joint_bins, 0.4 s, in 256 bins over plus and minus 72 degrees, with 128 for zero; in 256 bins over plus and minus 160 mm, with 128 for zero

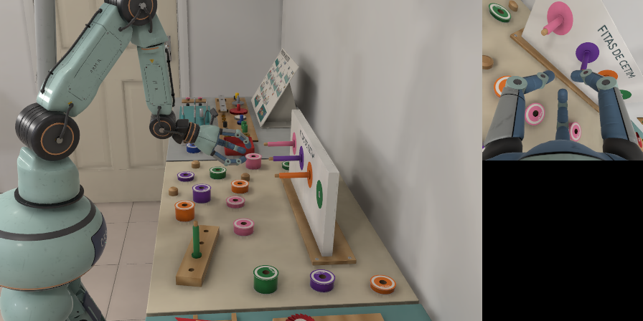R joints -36 30 138 37 -62 68, 480 207 158, 92 4 -39, 14 -96 22, 31, tips 0 -23 147, 20 12 147, -20 12 147. Torso joints 306. Base. Camera 349 -1236 729, 8 92 -38, 100 -8 1

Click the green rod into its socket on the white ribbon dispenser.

158 100 139 118 183 109 57 128 128 128 128 128 128 128 128 128 128 128 128 128
